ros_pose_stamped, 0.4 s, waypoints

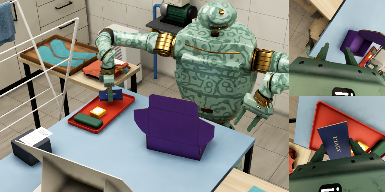R 368 -419 60, 0 1 -100, 87 49 0, 75. L 505 239 152, 21 -41 -89, 21 -87 45, 49. Base. Camera 1925 470 1186, -77 -35 -54, -40 92 -2
right_pose: {position: {x: 0.3682, y: -0.4186, z: 0.0598}, orientation: {x: -0.507, y: -0.862, z: -0.002, w: 0.003}}
right_gripper: {position: 0.0746}
left_pose: {position: {x: 0.5052, y: 0.2388, z: 0.1517}, orientation: {x: 0.963, y: 0.129, z: 0.077, w: 0.225}}
left_gripper: {position: 0.0494}
base: {forward: 0.0000, left: 0.0000, turn_left: 0.000}

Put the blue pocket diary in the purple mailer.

right_pose: {position: {x: 0.3991, y: -0.3395, z: 0.1098}, orientation: {x: -0.545, y: -0.838, z: 0.001, w: 0.003}}
right_gripper: {position: 0.0709}
left_pose: {position: {x: 0.5055, y: 0.2398, z: 0.1506}, orientation: {x: 0.963, y: 0.129, z: 0.077, w: 0.222}}
base: {forward: 0.0003, left: 0.0000, turn_left: 0.000}
